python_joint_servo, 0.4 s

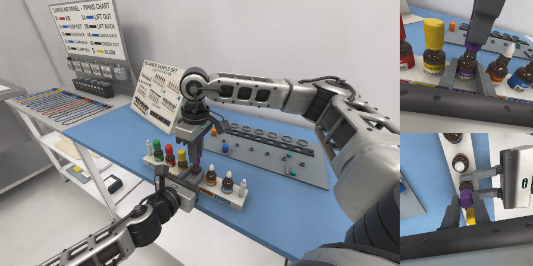R joints 90 57 -83 111 -88 97 -151, 412 -241 111, 0 0 -100, -43 90 0, 22. L joints 53 6 -89 92 -15 -23 -110, 410 -239 46, 42 -89 -17, -90 -43 0, 32. Torso joints 389. Base. Camera 113 -50 422, 69 -47 -55, -57 -82 0
right.servo_j([1.576, 0.998, -1.451, 1.943, -1.527, 1.684, -2.643])
right.gripper.move(0.022)
left.servo_j([0.919, 0.102, -1.550, 1.602, -0.257, -0.398, -1.927])
left.gripper.move(0.032)
torso.move(0.389)
base.move(0.000, 0.000, 0.000)

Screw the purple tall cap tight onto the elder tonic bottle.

right.servo_j([1.551, 0.999, -1.454, 1.944, -1.546, 1.668, -2.367])
right.gripper.move(0.000)
left.servo_j([0.919, 0.101, -1.550, 1.600, -0.256, -0.397, -1.926])
left.gripper.move(0.001)
